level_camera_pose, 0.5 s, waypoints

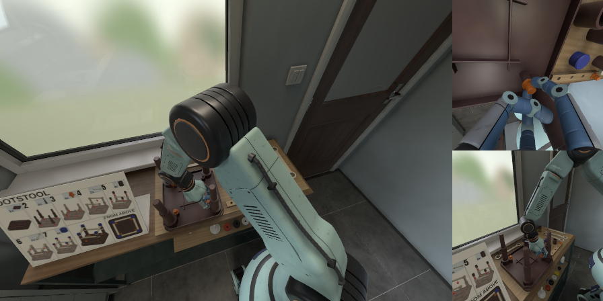R -88 672 287, 37 93 -4, 92 -37 -9, 24, tips 0 29 103, 14 7 150, -13 7 149. Base. Camera 743, 0 75 66, 100 0 0
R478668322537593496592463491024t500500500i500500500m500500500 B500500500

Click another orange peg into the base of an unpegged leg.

R478667322537593496592463491009i495498498m505498498
